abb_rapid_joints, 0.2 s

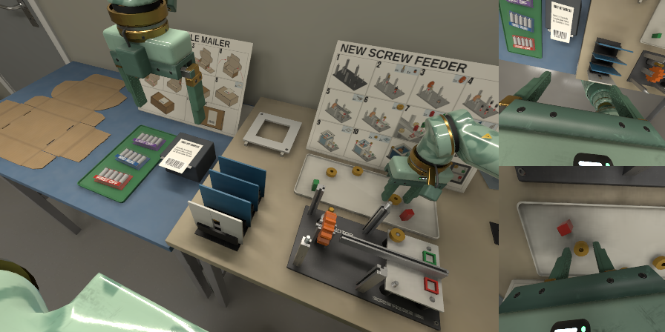R joints 84 23 -97 63 -121 89 -1, 579 -175 876, 0 0 -100, -27 96 0, 41. L joints 130 63 -108 119 147 -115 92, 394 293 1134, 0 0 -100, 0 -100 0, 110. Torso joints 350. Base. Camera 133 31 1383, 59 26 -76, 39 -92 0
T_ROB_R: MoveAbsJ [83.9,22.7,-96.5,62.5,-121.4,89.1,-0.7], vmax, fine, tool0;
T_ROB_R: g_MoveTo 41.3;
T_ROB_L: MoveAbsJ [130.2,63.3,-108.4,118.9,146.8,-114.8,91.9], vmax, fine, tool0;
T_ROB_L: g_MoveTo 110.0;
Set_torso [350.4];
Set_base [0.0,0.0,0.0];

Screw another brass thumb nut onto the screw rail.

T_ROB_R: MoveAbsJ [83.6,22.6,-96.5,62.6,-121.6,88.7,-0.3], vmax, fine, tool0;
